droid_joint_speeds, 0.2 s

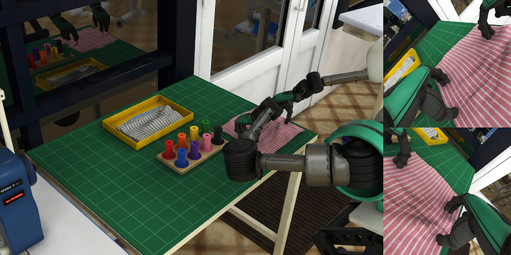R joints 87 60 -93 109 -130 52 -129, 561 -194 816, 2 0 -100, 98 20 2, 56, tips 15 12 124, 24 83 126, 7 83 125, -10 40 66, -21 39 59. L joints 82 29 -87 101 39 -69 67, 552 1 816, 2 -1 -100, -98 20 -2, 58, tips 15 -10 124, 24 -83 125, 6 -83 125, -10 -40 66, -22 -39 59. Torso joints 200. Base. Camera -236 1086 1764, 58 -58 -57, -69 -73 4

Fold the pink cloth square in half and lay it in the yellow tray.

[0.00, 0.00, 0.00, 0.00, 0.00, 0.00, 0.00, 0.39, 0.000, -0.009, 0.000, 0.000, 0.000, 0.000, 0.000, 0.000, 0.000, 0.000, 0.000, 0.000, 0.000, 0.000, 0.000, -0.01, -0.02, 0.00, -0.03, -0.01, 0.01, 0.00, 0.42, 0.001, -0.005, 0.000, 0.000, 0.000, 0.000, 0.000, 0.000, 0.000, 0.000, 0.000, 0.000, 0.000, 0.000, 0.000, 0.000, 0.000, 0.000, 0.00]
